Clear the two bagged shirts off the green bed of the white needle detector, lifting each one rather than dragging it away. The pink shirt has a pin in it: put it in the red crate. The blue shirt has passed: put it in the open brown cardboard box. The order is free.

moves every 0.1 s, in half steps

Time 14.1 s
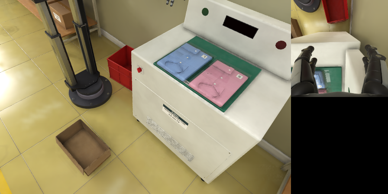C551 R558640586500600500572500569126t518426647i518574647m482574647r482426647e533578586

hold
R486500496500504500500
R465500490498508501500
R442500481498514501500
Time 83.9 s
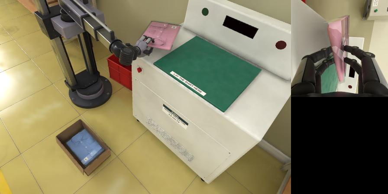C551 R508663490550525583509403523021t518481643i518518644m482519645r482482643e462648456

R444508616496484501500
R452508617496484501500
R460510623496484501500
R466510626494484500500
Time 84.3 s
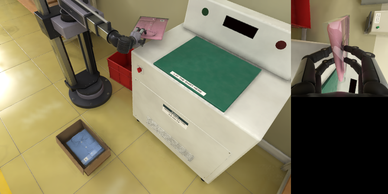C551 R497666517540530587508405529021t518481643i518518644m482519645r482482643e456648479

R476512626493482501500
R480516628493482501500t500512497i500470481
R486518628490480501500
R489520625490478501500
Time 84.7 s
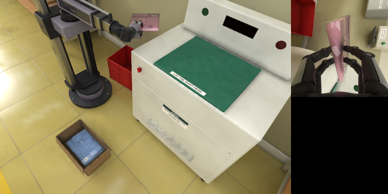C551 R492671545527537589503407537021t518480644i518517644m482518645r482481644e456648503

R492524623487474500500
R493526621484472500500t500514495i500472483m500469481
R494528616484472500500
R494530613483470499500
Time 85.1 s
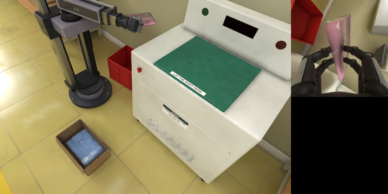C551 R490677570509548587495413549021t518479644i518517643m482518645r482481644e462648526

R495530605482470497500
R498532602482468497500
R500530595480468496500
R501530594481466493500
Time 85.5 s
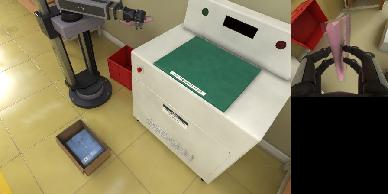C551 R489685592490561579479422558021t518479644i518517643m482518645r482481644e470648548

R501530591482464491500
R505530585482464491500
R506528584484464490500
R508526583484466490500
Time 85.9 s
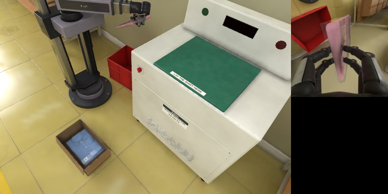C551 R489692611475573564458433560021t518479644i518517643m482518644r482481644e478648571

R508522574487470490500
R507518567489472491500i500473484m500470482r500528489
R505514559492476491500
R505510549494480492500
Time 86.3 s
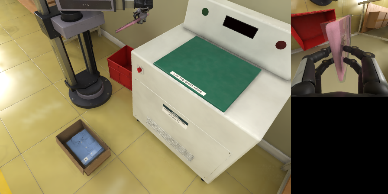C551 R490697624470580552441441556021t518479644i518517643m482518644r482481644e483648589

R504506536496486495500
R504504526497490497500
R502502514500494497500
hold
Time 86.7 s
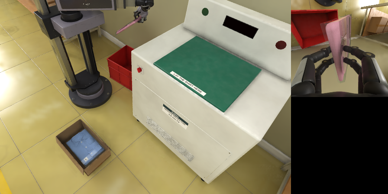C551 R490698629469582548436445553021t518479644i518517643m482518644r482481644e485648597

hold
R499498498503502503500
hold
hold
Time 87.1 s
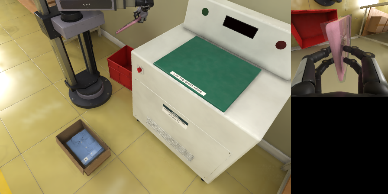C551 R490698629468582548437444553021t518479644i518517643m482518644r482481644e485648597

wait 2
R502498499
hold
Rt500515495i500473485r500528488
hold
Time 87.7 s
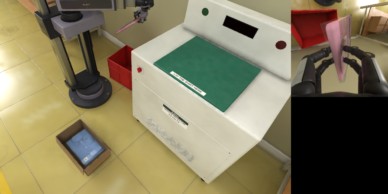C551 R490698629468582548437444553021t518479644i518517643m482518644r482481644e485648596

R500498500500500503500
hold
R500500500
R500506500e500508500
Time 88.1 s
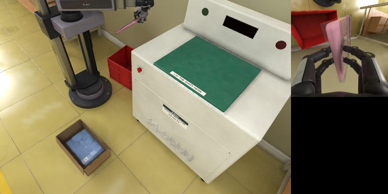C551 R490698629468582548437444554021t518479644i518517643m482518644r482481644e485648597

R500518500e500520500
R500530500e500532500
R500538500e500538500
R500548500e498542501
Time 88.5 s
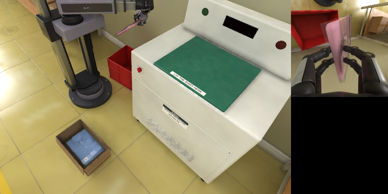C551 R490705629468582548437444554021t518479644i518517643m482518644r482481644e485654597

R500556500e495544504
R499554498e497544503
R500552497e498544501
R502554499e500544500
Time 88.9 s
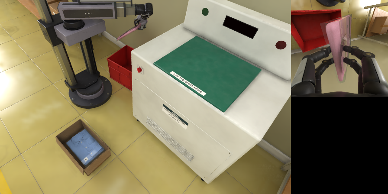C551 R490716629469583546437445555021t518479644i518517643m482518644r482481644e485664597

R500552500e500544500
R500550500i499474486e500544500
R500550500e502544499
R500550500e500544500
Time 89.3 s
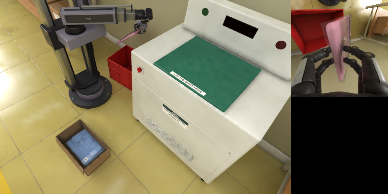C551 R490726629469583546437445555021t518479644i518517643m482518644r482481644e485674597

R500552500e500544500
R500550500e500544500
R500552500e500544500
R502552499e500544500
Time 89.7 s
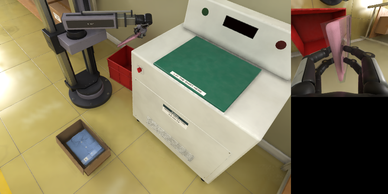C551 R490736629469583546437445555021t518479644i518517643m482518644r482481644e485684597

R502550499e500544500
R500552500e500544500
R500550500e497544500
R500550500e499544498
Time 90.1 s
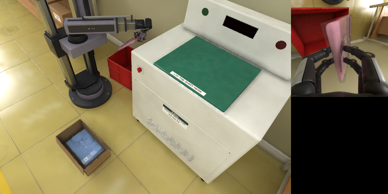C551 R490746629469583546437445555021t518479644i518517643m482518644r482481644e485694597

R499546498e502544496
R499536498e503542495
R500522500e503526497
R500508500
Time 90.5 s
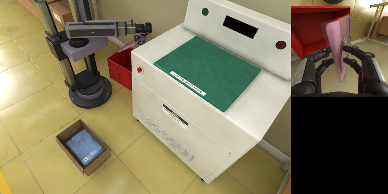C551 R490753629468582548437444554021t518480644i518517643m482518644r482481644e485703597

hold
hold
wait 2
R500502500
R500508500
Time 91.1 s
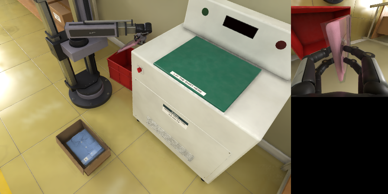C551 R490753629468582548437444554021t518480644i518517643m482518644r482481644e485703597

R500514500e502516499
R500522500e502522499
R500528500e502530499
R502536499t500515494i499474487m499470482r499529488e502536499
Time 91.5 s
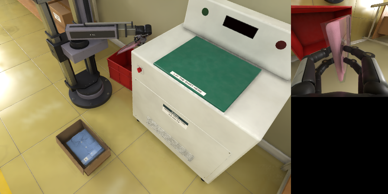C551 R490758629468582548437444554021t518480644i518517643m482518644r482481644e485708597

R502542499e500542500
R500548500e498544501
R500554500e495544504
R500556500e495544504
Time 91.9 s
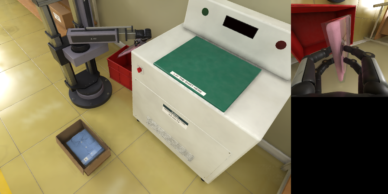C551 R490768629468582547437445554021t518480644i518517644m482518645r482481644e485717597

R500554500e497544503
R500550500e500544500
R500552500e500544500
R500550500e500544500
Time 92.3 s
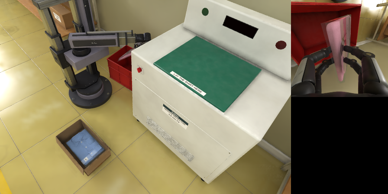C551 R490778629469583546437445555021t518480644i518517644m482518645r482481644e485727597

R500550500e502544499
R502550499e500544497
R502550499e499544498
R500550500e500544500
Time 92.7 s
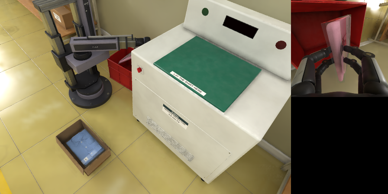C551 R490788629468583547437445555021t518480644i518517644m482518645r482481644e485737597

R499550498e497544500
R499552498e497544500
R500552500e498544501
R500552500e498544501
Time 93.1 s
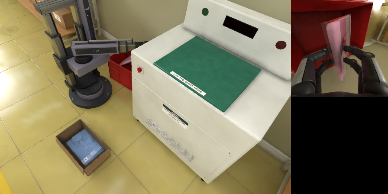C551 R490798629469583546437445555021t518480644i518517644m482518645r482481644e485747597

R500552500e500544500
R500552500e500544500
R500552500e500544500
R502552499e500544500
